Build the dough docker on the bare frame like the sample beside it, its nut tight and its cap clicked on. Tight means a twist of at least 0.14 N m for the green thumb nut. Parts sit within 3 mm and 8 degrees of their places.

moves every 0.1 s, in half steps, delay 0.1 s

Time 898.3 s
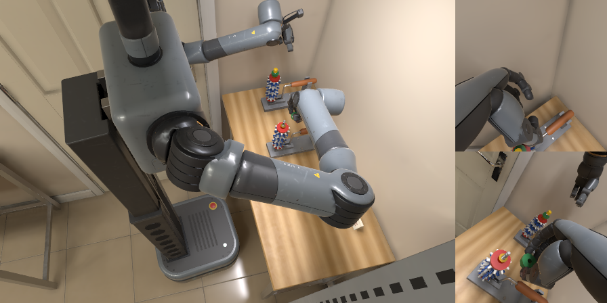C560 R557719409500600501471499596021t517528623i525567625m506565624r487542557e554641303 L557707481544587477497476403017t517477608i526431609m506456575r487460566e451693454

R457508489
R484508495501500504500
R497508499
R501508502e502498506
R501510502
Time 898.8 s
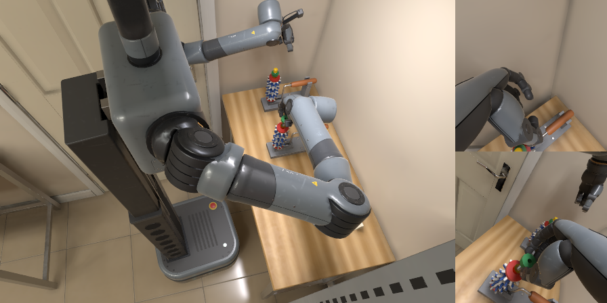C560 R549721407493600504472494596021t517528623i525567625m506565624r487542557e553644300 L557707480544587477497476403017t517477608i526431609m506456575r487460566e451693454

R501510502
R497516499
R499520498
R500520500
R501518502
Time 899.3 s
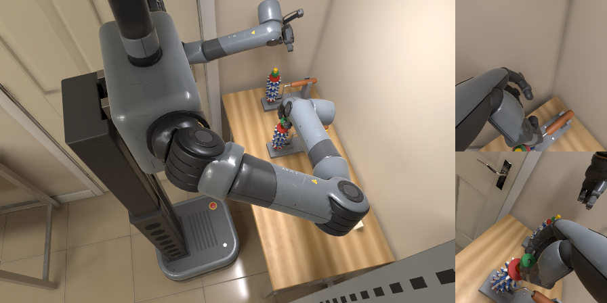C560 R549725407493600504472494596021t517528623i525567624m506565624r487542557e553645301 L557707480544587477497476403017t517477608i526431609m506456575r487460566e451693454

R500512500
R500506500
R500502500
hold
hold
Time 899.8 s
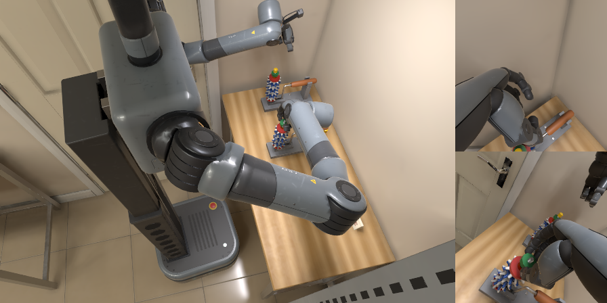C560 R549728408493600504471494596021t517528623i525568624m506565624r487542557e552647302 L557707481544587477497476403017t517477608i526431609m506456575r487460566e451693454

hold
R500502500498528501500
R497500499499554503500
R496500499501566502500
R496500499501578502500
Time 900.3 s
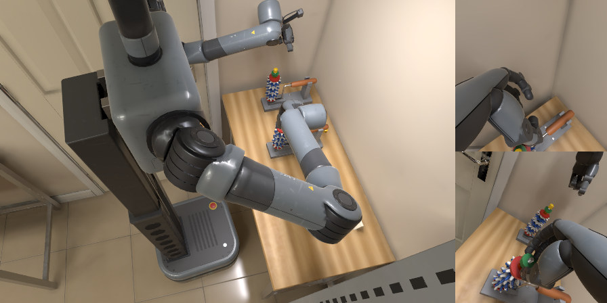C560 R549728408493600504496495600021t517528623i525567624m506565624r487542557e550650298 L557707481544587477497476403017t517477608i526431609m506456575r487460566e451693454

R496500501501592502500
R496500501501600502500
R497500503501602502500
R497500505501602502500e427588548
R499498504500602500500
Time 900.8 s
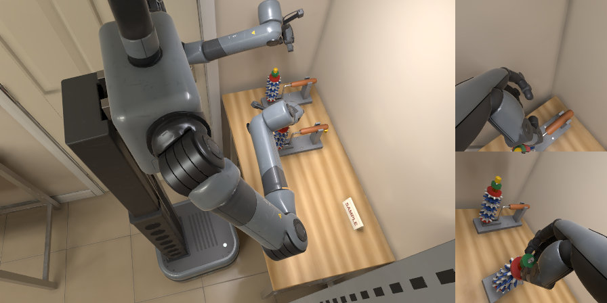C560 R548728408497600509574496567021t516528623i525567624m506565624r487542557e530678295 L557707480544587477497476403017t517477608i526431609m506456575r487460566e451693454

R501498504500602500500
R501498502499598503500t502509498i500495499m500495498r500501500e443546593
R501496502498562501500t501504499i500498499m500498499
Rt500501500i500501500m500501500r500499500
R502496499t500499500i500502500m500502500r500499500
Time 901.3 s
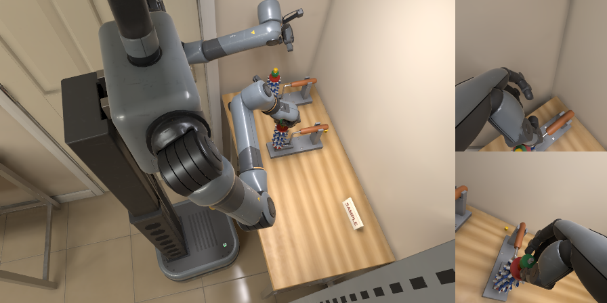C560 R548728409502600509600498499023t516527624i525567624m506565624r486543557e516692314 L557707481544587477497476403017t517477608i526431609m506456575r487460566e451693454

Rt500499500i500502500m500502500
Rt500499499i500503500m500503500
Rt500496499i500505500m500506500r500500501
Rt501495500i500503500r500499505
Rt501496500m500504500r500498506
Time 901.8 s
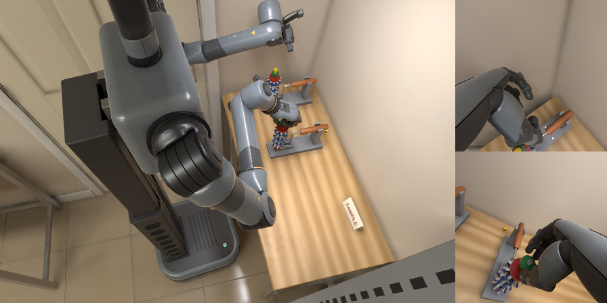C560 R548727408503600509600497499029t516524623i526571624m506569624r487542557e516692315 L557707480544587477497476403017t517477608i526431609m506456575r487460566e451693454

Rt501499500r500498506
R500500500r500500505
hold
hold
Rr500500501
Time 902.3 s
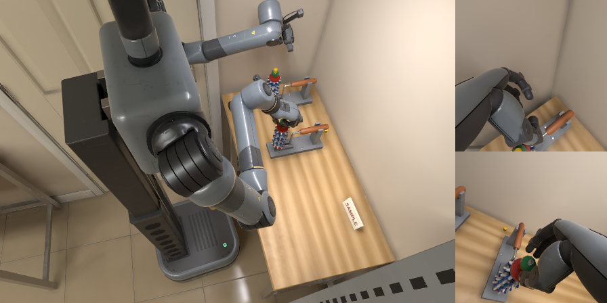C560 R548727409503600509600497499035t517521623i526573624m506573624r487540565e516692315 L557707480544587477497476403017t517477608i526431609m506456575r487460566e451693454

hold
R498502501498480501500t500501500m500499500
R497502499490440501500t500505500i500498500m500497500r500500499
R499502496487408500500t500501500i500500501m500499500r500500501e559456433
R501500496493396498500t500499500m500501500
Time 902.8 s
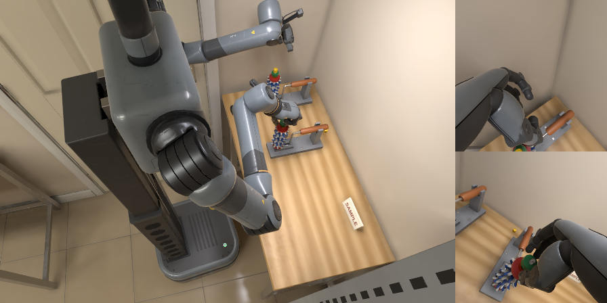C560 R547728409500600504596498529031t517523623i526572624m506571624r487540566e519690311 L557707481544587477497476403017t517477608i526431609m506456575r487460566e451693454

R501500496499392498500r500500501
R499500496502392499500i500500499m500501500e569418438
R499498498502394499500
R499498498502396499500
R501500497502404499500
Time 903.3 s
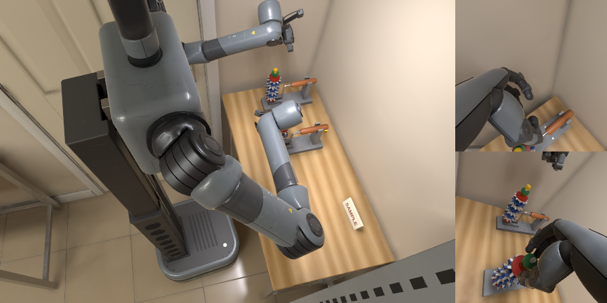C560 R547728408500600502536499593034t517521623i526572624m506572624r487540567e537671295 L557707480544587477497476403017t517477608i526431609m506456575r487460566e451693454

R504498499502414499500
R506498498501422497500
R506498498501426497500
R503498501499424498500
R499498503500420500500
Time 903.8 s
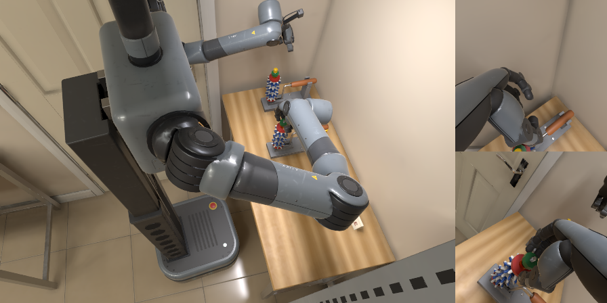C560 R548728407501600503452498588035t517521623i526573624m506572624r487540567e553646304 L557707481544587477497476403017t517477608i526431609m506456575r487460566e451693454

R499498503500412500500
R500498500499402498500
R501498502499392498500
R499498503499390498500e488500607
R499498503499390496500
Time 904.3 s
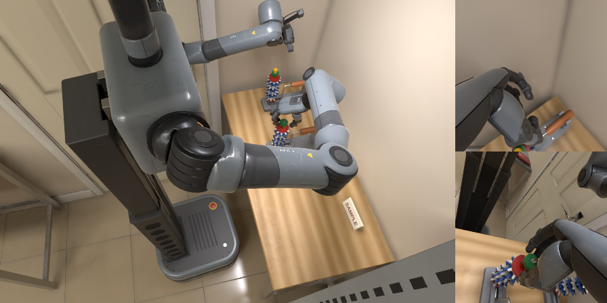C560 R549728408500600504401499517035t517521623i526573624m506572624r487540567e553649324 L557707480544587478497476403017t517477608i526431609m506456575r487460566e451693454

R499498503499392496500
R498498501499420498500
R499500498497462499500
R501500497
hold
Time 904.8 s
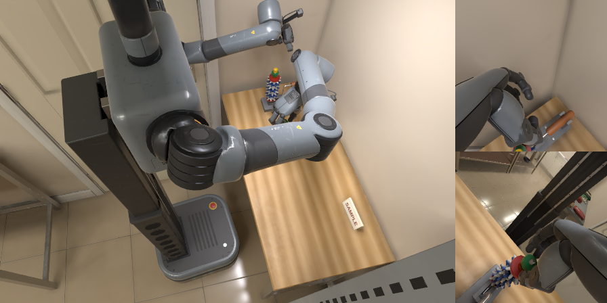C560 R548728408499600503412500452035t517521623i526573624m506572624r487540567e549648343 L557707481544587477497476403017t517477608i526431609m506456575r487460566e451693454

hold
hold
R497496503t500502500i500498500m500497500e501492504
R495494506497500499500t500508500i499493500m500495500
R499498503t500509500i499491500
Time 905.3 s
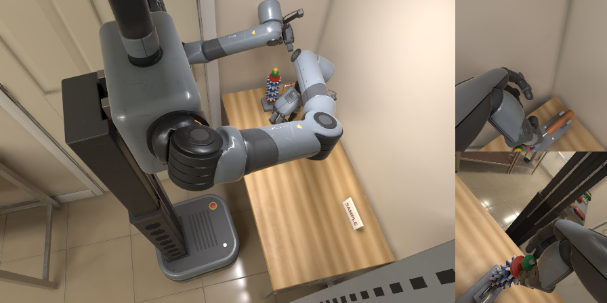C560 R548727409499600502412500452032t517522623i526572624m506571624r487540567e549648344 L557707481544587477497476403017t517477608i526431609m506456575r487460566e451693454

R500502500500502500500t500503500i500496500m500495500
R500502500500506500500t500497500i500501500m500495500
R500500500500518500500t500500499i500499500m500500499
R502500499500552500500t501507499i500496499m500499499r500500499
R501500497501588502500t501512498i500494499m500497499r500500497e525502425
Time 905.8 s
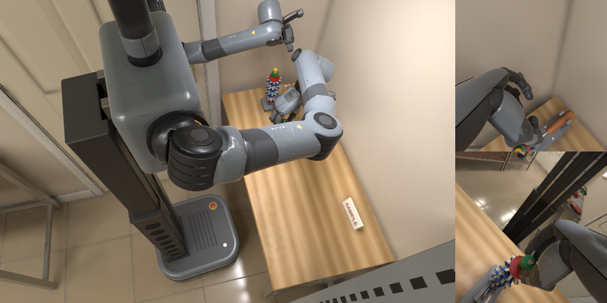C560 R548727409500600501409500458026t517524623i525568625m506566625r487540567e549648343 L557707481544587477497476403017t517477608i526431609m506456575r487460566e451693454

R501500496501604502500t501509499i500496499
R501500496501608502500t501508498i500496499m500495498r500500497
R501500497501608504500t501509498i500495499m500493498r500500497e512498398
R501500497501606504500t502510497i500494498m500493497r500500497
R502500499501594502500t502512497i499493498m500492497r500500497
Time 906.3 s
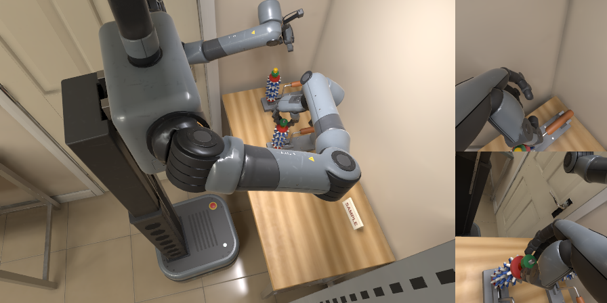C560 R548727408500600501411500546022t516528623i525566624m506567624r487540563e554648320 L557707480544587477497476403017t517477608i526431609m506456575r487460566e451693454

R503500501501582502500r500500497
R501500502503578501500t501512497
R500500500503574501500m500493498r500501497e485520446
R499498498501570502500
R497498499501574502500
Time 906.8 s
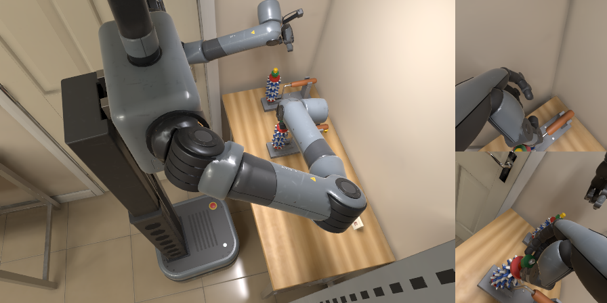C560 R548727408499600501476499597022t517528623i525566624m506567624r487541558e553646303 L557707481544587477497476403017t517477608i526431609m506456575r487460566e451693454

R499500503500586500500i500494499r500501499
R499498503500598500500
R499498503500604500500
R499498503500608500500
R501498502500608500500
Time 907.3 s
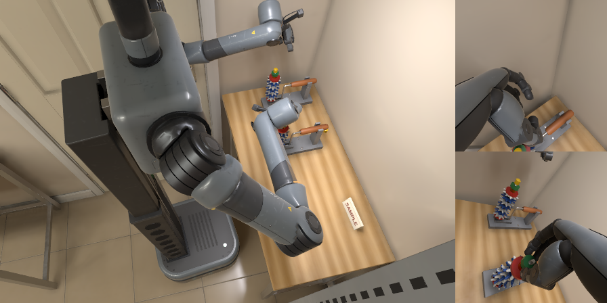C560 R548728408499600501559500581022t516528623i525565624m506567624r487542557e537672296 L557707480544587477497476403017t517477608i526431609m506456575r487460566e451693454

R501498502500608500500e442570575
R501498502498606501500
R499498503498596501500t501509498i500496499m500495498
R497496503498554501500t500502500i500499500m500498500
R496496501497504499500t500499500i500501500m500501500e503496510
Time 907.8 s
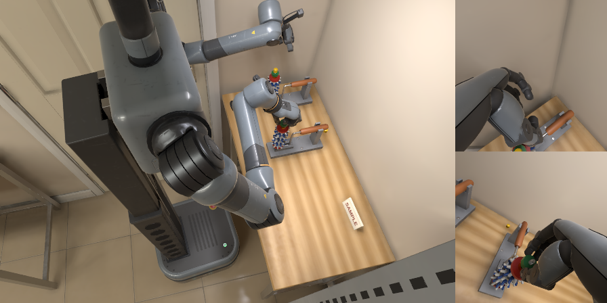C560 R548727409500600503600500502022t516527623i525565625m506567624r487542557e521690315 L557707481544587477497476403017t517477608i526431609m506456575r487460566e451693454

R501498497497450499500t500499500i500501500m500501500e536476455
R501500496499410498500t500499500i500502500m500502500
R500502494500394500500t500498500i500503500m500503500
R501502496500392500500i500503500e559430423
R500502500502390499500
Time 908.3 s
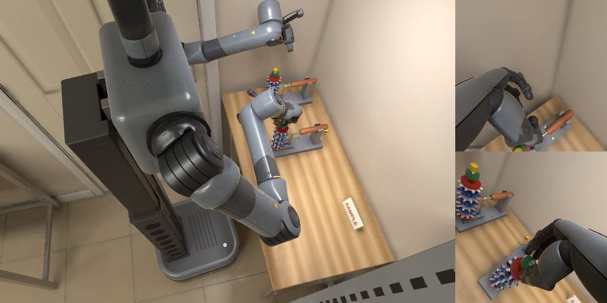C560 R548727408500600501579500561028t516524624i525568625m506570625r487542557e528683304 L557707480544587477497476403017t517477608i526431609m506456575r487460566e451693454

R500500500502394499500i500502500r500499502
R500500500500398500500
R502500499500404500500r500499504
R504500499502414499500
R504498499502424499500r500500503
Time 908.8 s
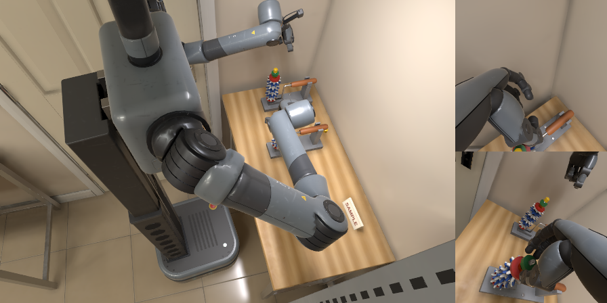C560 R547728408500600501504499600031t516523624i526571625m506571625r487541559e546658297 L557707480544587477497476403017t517477608i526431609m506456575r487460566e451693454

R504498501500428500500t501499500r500500504
R503500501499428498500r500499504
R499498503500422500500r500499504e504512551
R499498503500418500500
R498498501500408500500r500500502
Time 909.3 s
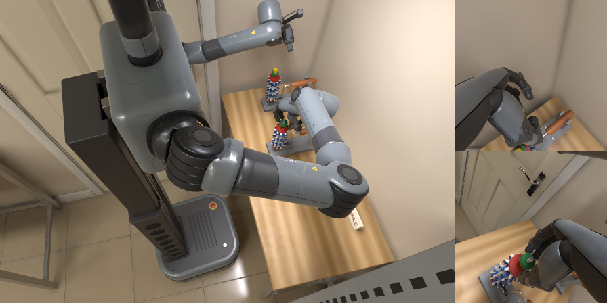C560 R548728408501600502433499574032t517522624i526571625m506571625r487540565e554645310 L557707481544587477497476403017t517477608i526431609m506456575r487460566e451693454

R499498503500396500500
R497498505497392499500e488504607
R497500505497392499500
R497500503499394498500e478492601
R498498501499402498500
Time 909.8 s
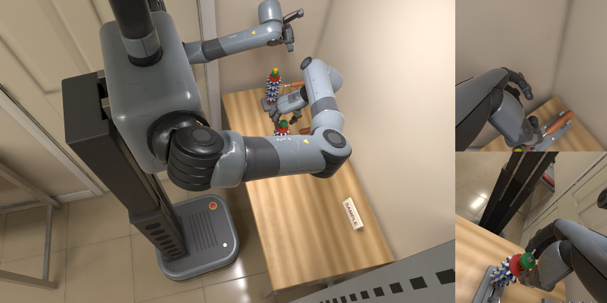C560 R548728409499600502401500487032t517522624i526571625m506571625r487540567e552649333 L557707481544587477497476403017t517477608i526431609m506456575r487460566e451693454

R499498498497440499500
R499500498497480499500
R501500497
hold
hold
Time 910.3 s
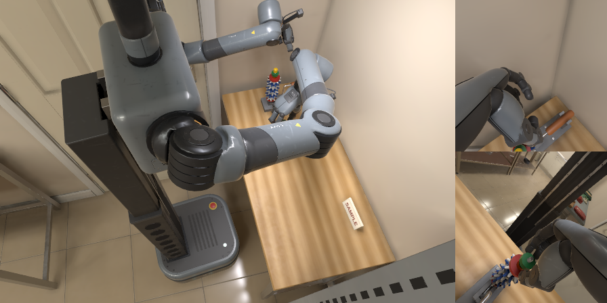C560 R548727409499600501412500452032t517522624i526571625m506571625r487540567e548648345 L557707480544587477497476403017t517477608i526431609m506456575r487460566e451693454

Rt500501500i500499500m500499500
R497498499502500499500t500505500i499495500m500495500
R496498495
R498502494503500501500t500505500i499494500m500495500
Rt500500499i500499500m500499500
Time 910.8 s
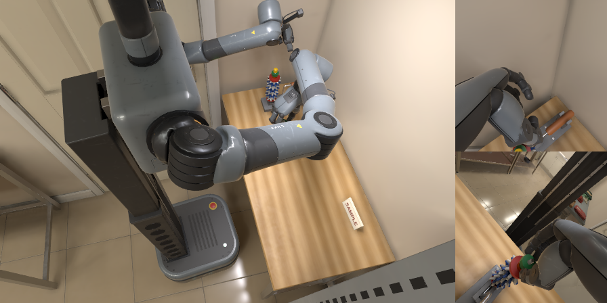C560 R548727408500600502412501452025t517526624i525567625m506566625r487540567e549647344 L557707481544587477497476403017t517477608i526431609m506456575r487460566e451693454

R499502498500506500500t500505499i500497499m500498499r500500499
R500500500500520500500t501511497i500495498m500496498r500500497
R500500500501558502500t501515497i499493498m500494498e516502457
R499502498499596503500t502514497r500500497
R501500496499614504500m500494498r500500497
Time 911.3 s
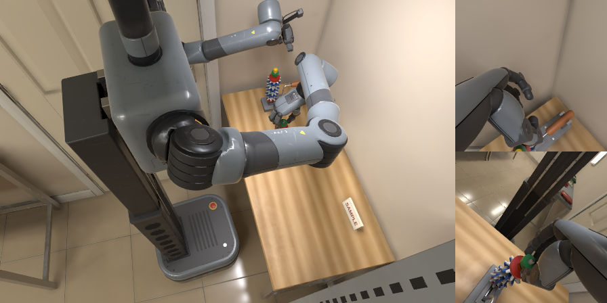C560 R548728408500600503402501481021t516527623i525566624m506565624r487540564e550648339 L557707481544587477497476403017t517477608i526431609m506456575r487460566e451693454

R500500494501616504500r500500497e516502392
R501500496501616504500r500500497
R501500497501610504500i499493498r500500497e506480406
R500500500501596504500
R500500500501580504500r500501498
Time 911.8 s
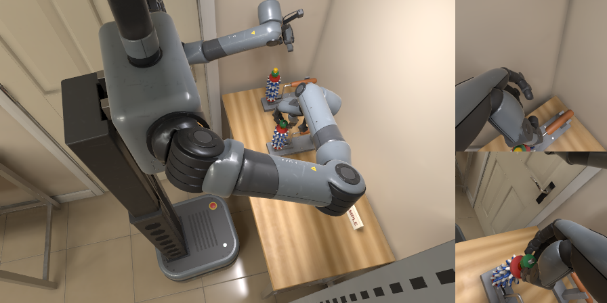C560 R548728407500600502428499569021t516528623i525566625m506565624r487540560e554647312 L557707480544587477497476403017t517477608i526431609m506456575r487460566e451693454

R499500498501574504500e487514445
R497500499501572502500e471552442
R496500499501574502500t503513497r500501499
R496498499501576502500
R496498501501584502500
